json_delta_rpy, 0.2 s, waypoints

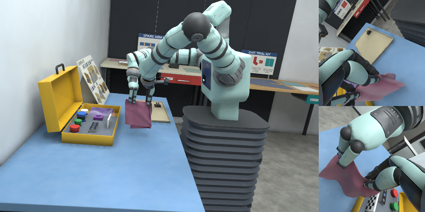R 461 126 158, 0 0 -100, 5 100 0, 0, tips 13 31 105, 18 42 106, 3 42 105. L 388 129 159, 0 0 -100, 5 100 0, 0, tips 9 -31 105, 16 -41 105, 3 -42 105. Base. Camera 452 1312 488, -9 -96 -28, -99 6 11

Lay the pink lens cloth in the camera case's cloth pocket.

{"right": {"position": {"x": 2.3, "y": -0.5, "z": 3.4}, "rotation": {"roll": 0.0, "pitch": -0.2, "yaw": 0.0}, "thumb": {"thumb_x": 1.2, "thumb_y": 17.5, "thumb_z": -6.6}, "index": {"index_x": -0.8, "index_y": -9.7, "index_z": -4.4}, "middle": {"middle_x": 0.8, "middle_y": -4.1, "middle_z": -2.4}}, "left": {"position": {"x": 2.8, "y": -0.6, "z": 3.4}, "rotation": {"roll": 0.0, "pitch": -0.2, "yaw": 0.3}, "thumb": {"thumb_x": 5.0, "thumb_y": -16.1, "thumb_z": -5.5}, "index": {"index_x": 0.1, "index_y": 10.2, "index_z": -4.6}, "middle": {"middle_x": 0.7, "middle_y": 5.1, "middle_z": -2.3}}}
